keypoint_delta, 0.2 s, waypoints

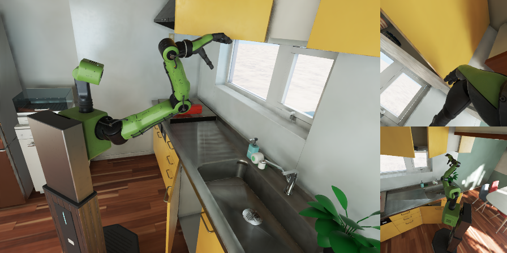R 127 82 893, 82 50 28, 45 -86 22, 96, tips 15 -12 123, 21 106 124, 4 106 125, -13 107 122. Camera 1733, 3 43 90, 100 -8 0

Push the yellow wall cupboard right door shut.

R468469509508488518490481523
